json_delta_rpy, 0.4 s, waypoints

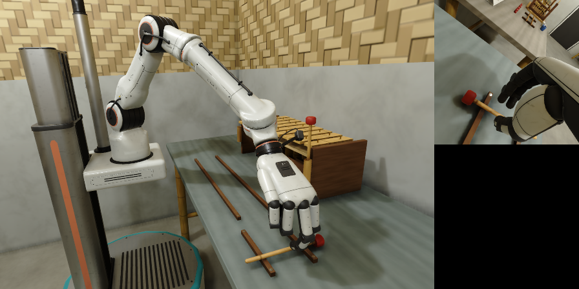R 419 -608 55, 0 0 -100, 0 -100 0, 25, tips 21 43 177, 34 90 178, 9 90 178, -14 57 93, -30 55 84. Base. Camera 111 -1031 434, 28 91 -29, 95 -31 -4

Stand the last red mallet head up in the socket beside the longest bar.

{"arm": {"position": {"x": 0.7, "y": -0.9, "z": -1.8}, "rotation": {"roll": -0.2, "pitch": -0.1, "yaw": 0.0}, "grip": 0.14, "thumb": {"thumb_x": 0.0, "thumb_y": 4.0, "thumb_z": -1.0}, "index": {"index_x": 0.0, "index_y": -2.0, "index_z": -1.0}, "middle": {"middle_x": -1.0, "middle_y": -2.0, "middle_z": -1.0}, "ring": {"ring_x": 0.0, "ring_y": 0.1, "ring_z": -0.5}, "little": {"little_x": 0.3, "little_y": 0.0, "little_z": 0.0}}, "base": {"forward": 0.1, "left": -0.2, "turn_left": 0.0}}
